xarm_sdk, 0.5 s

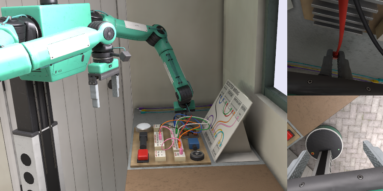R 457 -243 375, -1 0 -100, 1 -100 0, 110. L 433 568 30, -20 53 -83, -90 -42 -5, 11. Base. Camera 1026 -1109 671, -43 86 -27, 90 43 -5
right.set_servo_cartesian([456.6, -243.0, 375.5, 179.9, 0.3, 0.5])
right.set_gripper_position(850)
left.set_servo_cartesian([433.4, 568.3, 29.9, -176.2, 33.9, -62.9])
left.set_gripper_position(83)
base.move(0.0, 0.0, 0.0)

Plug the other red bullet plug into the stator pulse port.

right.set_servo_cartesian([456.3, -243.4, 375.6, 180.0, 0.3, 0.5])
left.set_servo_cartesian([440.2, 532.2, 106.0, -165.9, 14.1, -24.7])
left.set_gripper_position(0)
base.move(-0.1, 0.0, 0.0)
